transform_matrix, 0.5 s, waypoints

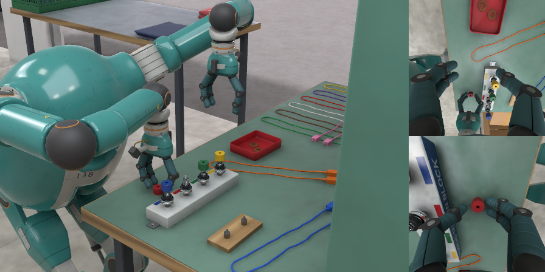R 344 27 26, 0 0 -100, -100 -2 0, 34, tips 0 -26 145, 12 25 146, -12 25 147. L 358 258 175, 1 0 -100, 100 2 1, 69, tips 0 44 145, 12 -43 147, -12 -42 147. Base. Camera 1192 -771 704, -60 68 -42, 75 66 0
right matrix: 0.021 -1.000 0.004 0.344 -1.000 -0.021 0.004 0.027 -0.004 -0.004 -1.000 0.026; gripper: 0.034; thumb: 0.000 -0.026 0.145; index: 0.012 0.025 0.146; middle: -0.012 0.025 0.147
left matrix: -0.017 1.000 0.005 0.358 1.000 0.017 0.000 0.258 0.000 0.005 -1.000 0.175; gripper: 0.069; thumb: 0.000 0.044 0.145; index: 0.012 -0.043 0.147; middle: -0.012 -0.042 0.147
base: 0.000 0.000 0.000

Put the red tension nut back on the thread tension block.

right matrix: 0.021 -1.000 0.005 0.343 -1.000 -0.021 0.004 0.027 -0.004 -0.005 -1.000 0.019; gripper: 0.016; thumb: 0.000 -0.017 0.145; index: 0.012 0.016 0.146; middle: -0.012 0.016 0.147
left thumb: 0.000 0.044 0.146; middle: -0.012 -0.043 0.147
